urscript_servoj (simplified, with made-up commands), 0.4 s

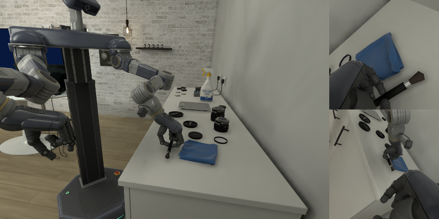R joints -1 78 46 31 1 -115 -101, 619 -166 119, -1 18 -98, -7 98 18, 13, tips 15 27 124, 15 67 126, 7 44 74, -10 40 66, -22 39 60. L joints 25 73 -88 72 35 -89 94, 616 185 10, 1 1 -100, -71 -71 -2, 1, tips 18 -34 106, 19 -57 108, 6 -44 65, -10 -41 59, -22 -41 53. Torso joints 547. Camera 1041 -164 346, -77 56 -31, 58 81 3
right: servoj([-0.0108, 1.3630, 0.8105, 0.5365, 0.0181, -2.0012, -1.7581])
right: rq_move(220)
right: set_thumb([0.015, 0.027, 0.124])
right: set_index([0.015, 0.067, 0.126])
right: set_middle([0.007, 0.044, 0.074])
right: set_ring([-0.010, 0.040, 0.066])
right: set_little([-0.022, 0.039, 0.060])
left: servoj([0.4324, 1.2702, -1.5338, 1.2644, 0.6086, -1.5542, 1.6450])
left: rq_move(253)
left: set_thumb([0.018, -0.034, 0.106])
left: set_index([0.019, -0.057, 0.108])
left: set_middle([0.006, -0.044, 0.065])
left: set_ring([-0.010, -0.041, 0.059])
left: set_little([-0.022, -0.041, 0.053])
set_torso([0.547])

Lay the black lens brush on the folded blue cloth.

right: servoj([-0.0106, 1.3600, 0.8105, 0.5358, 0.0182, -1.9985, -1.7604])
right: rq_move(221)
right: set_index([0.015, 0.066, 0.126])
right: set_little([-0.021, 0.040, 0.059])
left: servoj([0.4414, 1.3190, -1.5113, 1.2771, 0.6472, -1.5774, 1.6101])
left: rq_move(255)
left: set_thumb([0.018, -0.037, 0.105])
left: set_index([0.019, -0.053, 0.106])
left: set_middle([0.006, -0.045, 0.065])
left: set_ring([-0.010, -0.042, 0.057])
left: set_little([-0.022, -0.042, 0.052])
set_torso([0.549])
